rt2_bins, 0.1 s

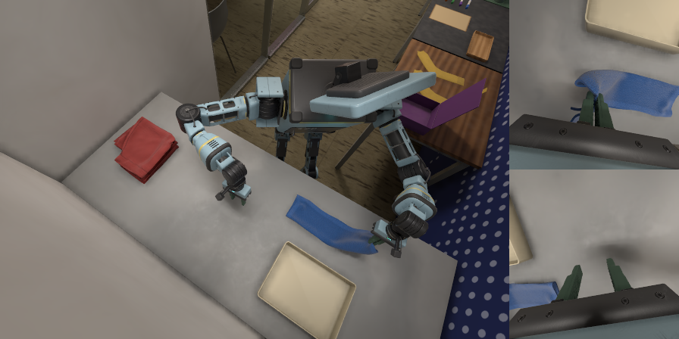R 438 -382 936, 19 4 -98, -54 -83 -14, 46. L 633 169 946, 14 -17 -98, -59 -81 6, 5. Base. Camera 749 -358 1907, -42 5 -90, 3 100 4

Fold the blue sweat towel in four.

0 128 128 128 128 128 128 149 123 121 133 129 126 129 244 128 128 128
